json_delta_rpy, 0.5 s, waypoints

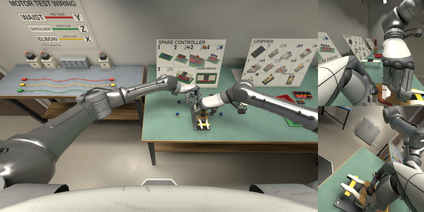R 496 -243 915, 1 3 -100, 7 100 3, 16, tips 16 28 122, 18 73 124, 7 47 80, -11 43 71. L 569 -225 930, -39 -51 -77, -48 82 -31, 0, tips 22 -48 87, 19 -52 134, 7 -47 80, -11 -43 71. Base. Head 0 55. Camera 125 -2 1531, 57 0 -82, 0 -100 0

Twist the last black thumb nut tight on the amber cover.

{"right": {"position": {"x": 0.4, "y": 2.3, "z": 1.4}, "rotation": {"roll": 0.7, "pitch": 0.8, "yaw": 56.3}, "grip": 0.16, "thumb": {"thumb_x": 0.5, "thumb_y": -0.1, "thumb_z": 0.0}, "index": {"index_x": 0.0, "index_y": -0.2, "index_z": 0.0}, "middle": {"middle_x": 0.0, "middle_y": 0.2, "middle_z": 0.5}, "ring": {"ring_x": -0.1, "ring_y": 0.0, "ring_z": 0.0}}, "left": {"position": {"x": 0.7, "y": 0.5, "z": -7.4}, "rotation": {"roll": 0.5, "pitch": 0.0, "yaw": 0.1}, "thumb": {"thumb_x": 0.0, "thumb_y": 0.4, "thumb_z": 0.4}, "index": {"index_x": -3.0, "index_y": -10.6, "index_z": 2.0}, "middle": {"middle_x": 0.0, "middle_y": 0.0, "middle_z": -0.1}, "ring": {"ring_x": 0.0, "ring_y": 0.0, "ring_z": -0.1}}, "base": {"forward": 0.1, "left": 0.0, "turn_left": 0.0}, "head": {"pan": 0.1, "tilt": 0.0}}
